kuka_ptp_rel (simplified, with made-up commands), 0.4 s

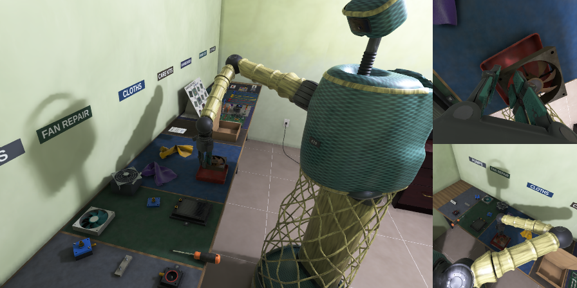R joints 119 73 33 125 -98 -65 -53, 513 -421 102, -7 -1 -100, -98 -20 7, 28. Torso joints 818. Base. Camera 941 659 858, -36 -80 -48, -92 38 6

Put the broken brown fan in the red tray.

PTP_REL {A1 -3.50, A2 -2.68, A3 -0.91, A4 -1.43, A5 -1.81, A6 4.27, A7 1.81}
GRIP(0.3)
